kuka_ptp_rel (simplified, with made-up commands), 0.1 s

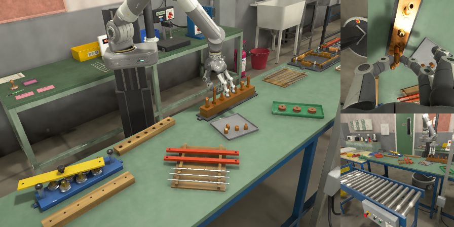R joints -44 44 31 110 -48 44 41, 240 473 151, 0 -2 -100, 70 71 -1, 13, tips 0 -20 175, 30 94 176, 0 17 177, -30 95 176. Torso joints 932. Base. Camera 1590 191 801, -87 2 -50, 7 99 -9

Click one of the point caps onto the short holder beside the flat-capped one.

PTP_REL {A1 0.29, A2 -0.64, A3 0.40, A4 0.14, A5 0.30, A6 0.54, A7 -0.47}
GRIP(0.0)
